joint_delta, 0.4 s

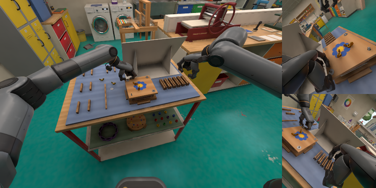R joints 43 80 -31 121 75 -67 29, 577 -235 189, 1 0 -100, 92 39 0, 17, tips 17 23 108, 26 70 109, 6 43 75, -13 40 67. L joints 71 46 -63 77 101 -58 -32, 674 79 78, 0 -1 -100, -34 94 -1, 11, tips 18 -26 106, 26 -64 107, 6 -44 73, -13 -41 64. Torso joints 566. Base. Head 0 47. Camera 130 -1 521, 68 -1 -73, -1 -100 0

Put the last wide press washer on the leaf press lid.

R500499498500498500500501t500500500i500500500m500500499r500500499 L514511513475541460440505t499503501i500495501m500500503r500500503 T501 B500500500 E501500
